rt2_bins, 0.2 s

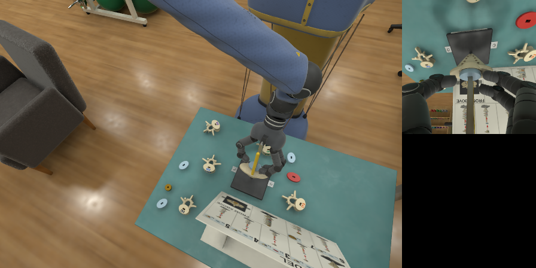R 642 142 128, 50 1 -87, 0 100 1, 47, tips 0 -35 160, 15 36 162, -15 31 161. Base. Camera 927 216 871, -34 -36 -87, -57 81 -11

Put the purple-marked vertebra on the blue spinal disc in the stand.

0 115 126 140 128 128 128 162 128 127 129 128 126 126 128 128 128 128 128 128
